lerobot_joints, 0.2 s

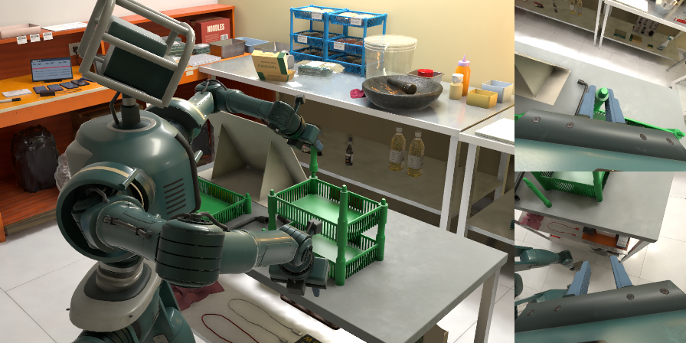R joints 111 46 -126 120 -75 32 -21, 403 -76 1011, 10 56 -82, 99 -15 1, 37. L joints 80 90 -76 133 -138 100 96, 388 482 1119, 41 65 -64, 85 -53 0, 18. Torso joints 463. Base. Camera 465 -1106 1726, -14 91 -40, 99 15 -1
{"right_j1.pos": 111.1, "right_j2.pos": 45.7, "right_j3.pos": -126.3, "right_j4.pos": 120.1, "right_j5.pos": -74.9, "right_j6.pos": 31.5, "right_j7.pos": -21.1, "right_grip.pos": 34, "left_j1.pos": 79.6, "left_j2.pos": 89.8, "left_j3.pos": -76.4, "left_j4.pos": 133.3, "left_j5.pos": -137.9, "left_j6.pos": 100.1, "left_j7.pos": 95.6, "left_grip.pos": 16, "t1.pos": 462.6, "forward.pos": 0.0, "left.pos": 0.0, "turn_left.pos": 0.0}

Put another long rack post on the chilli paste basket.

{"right_j1.pos": 111.2, "right_j2.pos": 45.7, "right_j3.pos": -126.3, "right_j4.pos": 120.1, "right_j5.pos": -74.9, "right_j6.pos": 31.5, "right_j7.pos": -21.1, "right_grip.pos": 34, "left_j1.pos": 78.8, "left_j2.pos": 89.9, "left_j3.pos": -76.9, "left_j4.pos": 133.5, "left_j5.pos": -138.7, "left_j6.pos": 99.7, "left_j7.pos": 96.3, "left_grip.pos": 0, "t1.pos": 462.6, "forward.pos": -0.1, "left.pos": 0.1, "turn_left.pos": 0.0}
